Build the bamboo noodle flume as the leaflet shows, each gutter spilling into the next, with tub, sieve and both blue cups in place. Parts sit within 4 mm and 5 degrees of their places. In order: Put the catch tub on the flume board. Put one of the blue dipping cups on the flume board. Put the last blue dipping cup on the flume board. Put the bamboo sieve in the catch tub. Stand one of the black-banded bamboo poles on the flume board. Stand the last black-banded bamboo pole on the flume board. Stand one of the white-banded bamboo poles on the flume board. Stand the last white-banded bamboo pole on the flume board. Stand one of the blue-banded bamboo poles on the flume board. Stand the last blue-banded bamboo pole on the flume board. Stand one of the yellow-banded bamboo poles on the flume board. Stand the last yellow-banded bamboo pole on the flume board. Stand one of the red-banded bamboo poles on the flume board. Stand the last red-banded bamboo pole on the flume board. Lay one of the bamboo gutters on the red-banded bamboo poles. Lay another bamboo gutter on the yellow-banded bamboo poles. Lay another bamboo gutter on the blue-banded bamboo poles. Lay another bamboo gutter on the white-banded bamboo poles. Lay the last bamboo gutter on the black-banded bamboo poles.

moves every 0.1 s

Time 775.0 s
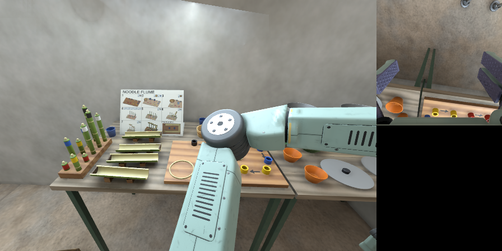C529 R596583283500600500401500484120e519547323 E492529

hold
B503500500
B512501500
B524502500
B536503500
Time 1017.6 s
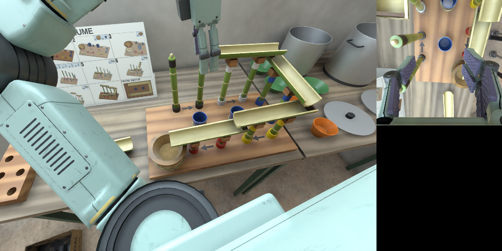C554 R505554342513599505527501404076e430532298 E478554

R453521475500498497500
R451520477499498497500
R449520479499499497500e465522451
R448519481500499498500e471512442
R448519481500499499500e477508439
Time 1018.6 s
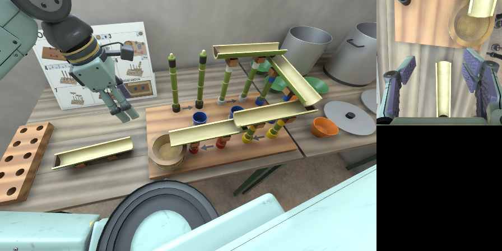C554 R453576321520598507531501405076e405549244 E478554

R452528481e500516455
R454529481500500499500e504512457
R455530482500499499500e505514461
R455532481e504520466
R458532482500499500500
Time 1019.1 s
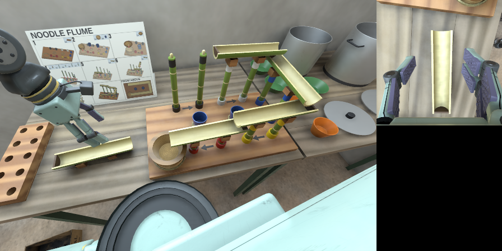C554 R430592311522597508532500405076e407558222 E478554

R463530484500500500500
R471525486500500500500
R480518490
R488510495500499500500
R494505498
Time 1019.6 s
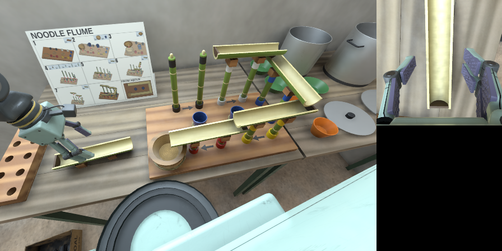C554 R418601306523597508533500406076e408568214 E478554

hold
hold
hold
R500503500
R500508500
R500515500
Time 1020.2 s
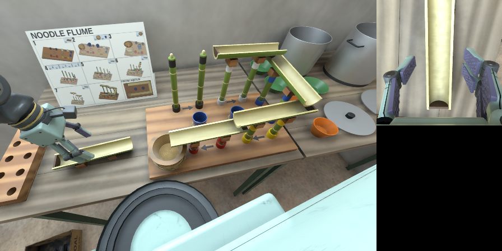C554 R418603306523597508533500406076e408569214 E478554

R500519500
R500520500
R500518500
R500515500
R500511500
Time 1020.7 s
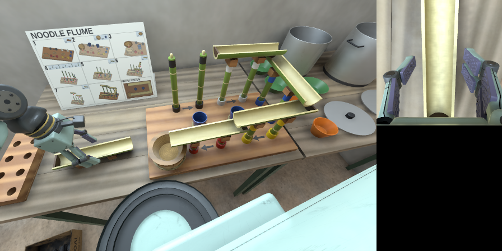C554 R418612306523597508533500406076e408574213 E478554

R499507500
R500505500
hold
hold
R500500500500500500460
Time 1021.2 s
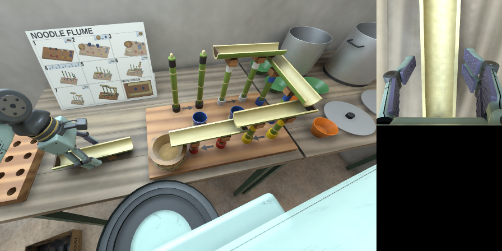C554 R418615306523597508533500406076e408575213 E478554

R500500500500500500460
R500500500500500500460
R500500500500500500460
R500500500500500500460
R500500500500500500460
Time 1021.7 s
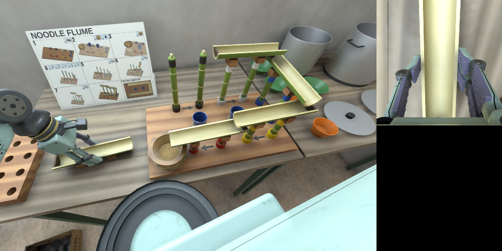C554 R418615306523597508533500406053e408575213 E478554

R500500500500500500490
R500500500500500500490
R500500500500500500490
hold
hold
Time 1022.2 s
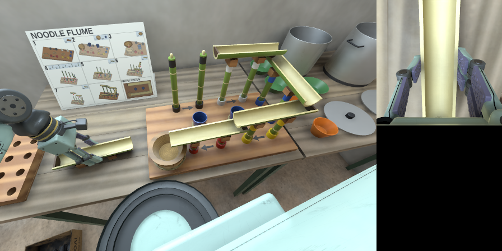C554 R418615306523597508533500406052e408575213 E478554

hold
R500495500
R501489500
R505481503
R512475508500501500500
R521468514
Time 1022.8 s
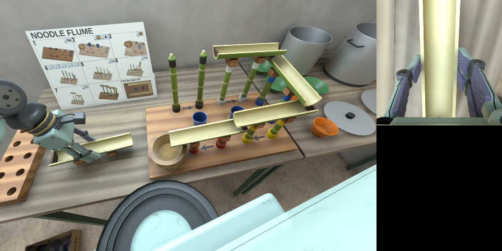C554 R420608307523597508533500406052e408571215 E478554

R530465519500501500500
R535464521500501500500
R537463523
R538463524500501500500
R538465524500501499500
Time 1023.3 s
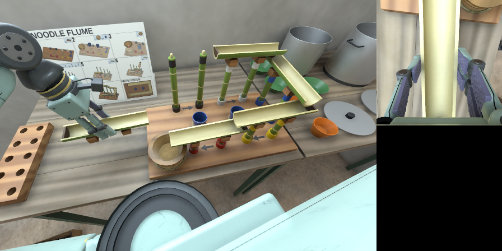C554 R436591317522597508532500405052e405557230 E478554

R539465523500502499500e503468535
R538466523
R539465523501501500500
R540465523501501500500
R540464521500502499500
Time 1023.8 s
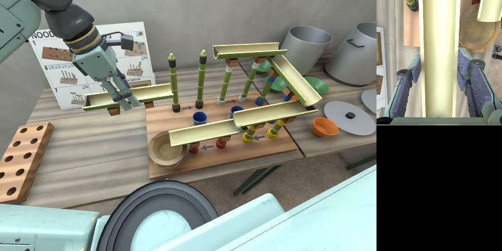C554 R458571331522597507529500404052e408541249 E478554

R539465520500502499500
R539464521501502500500e514484544
R539464522501502500500e516488547
R537465526500502500500e518493552
R536467530500502500500e524488550
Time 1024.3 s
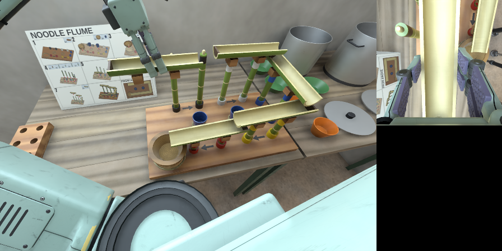C554 R478552342523597506526500403052e416531272 E478554

R536472535e529486547
R535477536501502500500e530493548
R531487533e526500542
R525497528501502499500e522500531
R518504520
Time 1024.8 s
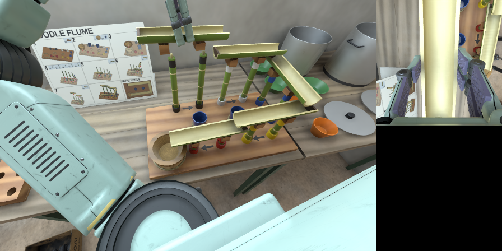C554 R494543359523597505522500402052e430528295 E478554

R510506511501501500500
R504504505
hold
hold
hold
R499503499
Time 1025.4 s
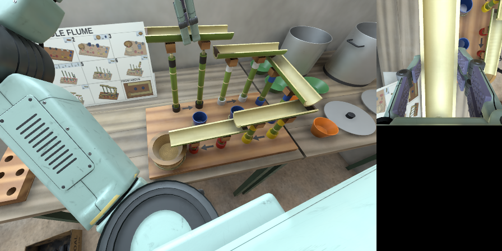C554 R497544362524597506521500402052e432528297 E478554

R499507499
R499510500
R500509500
R500509500
R500509500
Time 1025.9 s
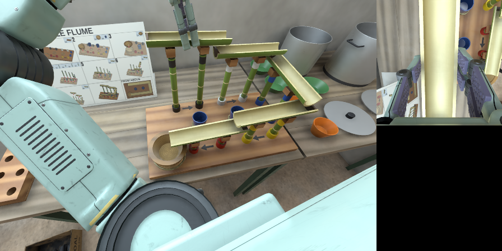C554 R497548362523597506521501402052e431530297 E478554

R500509501
R499507501
R499506500
hold
hold
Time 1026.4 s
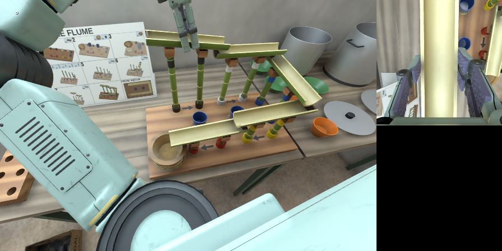C554 R497549362523597506521501402052e430530297 E478554

hold
R500501501
R500496501
R500491500
R500488499
R500491499
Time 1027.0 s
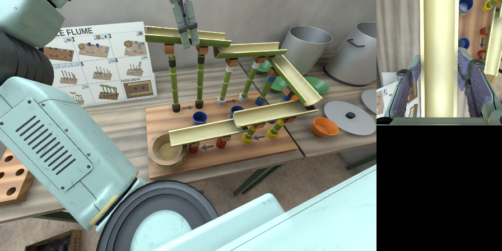C554 R497546362524597506521500402052e431529297 E478554

hold
hold
hold
hold
hold
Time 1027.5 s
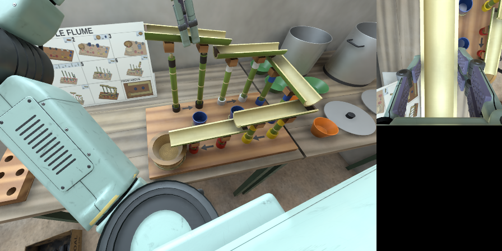C554 R497546362524597506521500402052e431529297 E478554

hold
hold
hold
R500500501500500499500
R501500501500500497500
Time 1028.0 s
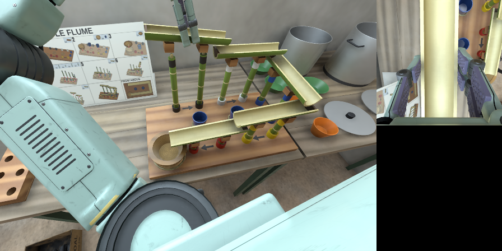C554 R497546362524597506521500402052e431529297 E478554

R502501501501500494500
R502501501501500493500
R501502501501500494500
R502501501500501495500
hold
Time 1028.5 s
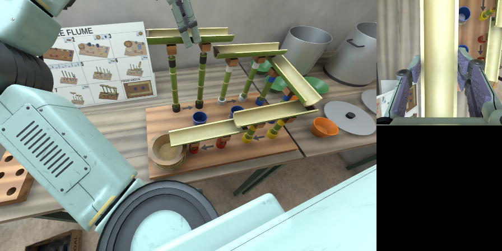C554 R498546363534594506521499402052e428533297 E478554

R501500500500500499500
R500500499
hold
R500500500
R500503500
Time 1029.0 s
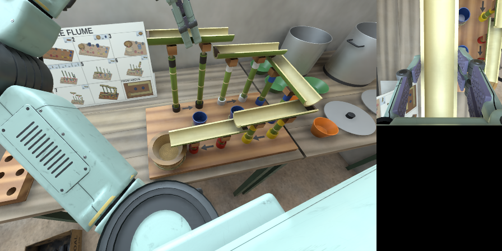C554 R498546362534594507521499402052e428534297 E478554

R500507499501500501500
R499510499
R499509499
R499507500
R500505500
